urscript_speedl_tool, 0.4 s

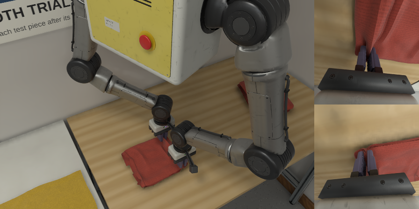R 96 959 664, 0 100 1, -86 0 -50, 8. L 22 959 794, 0 100 0, -86 0 -50, 8. Base. Camera 998, 0 70 72, 100 0 0

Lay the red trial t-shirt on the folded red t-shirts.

speedl(in_tool([0.000, 0.014, -0.009, 0.00, 0.00, 0.00]), a=5) # right
rq_move(241) # right
speedl(in_tool([-0.001, 0.014, -0.006, 0.00, 0.00, 0.00]), a=5) # left
rq_move(241) # left
set_base([0.000, 0.000, 0.000])
